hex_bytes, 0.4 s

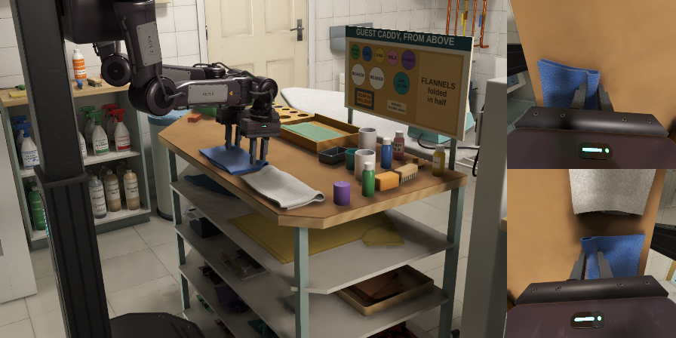R -9 510 1483, -11 99 -6, -87 -13 -47, 22. L -88 511 1639, -12 99 -7, 87 13 47, 21. Base. Camera 528, -1 34 94, 100 4 0

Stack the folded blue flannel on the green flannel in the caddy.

7FD82D8057818037FEE1D7FC7D480587F8077FDE24800800800
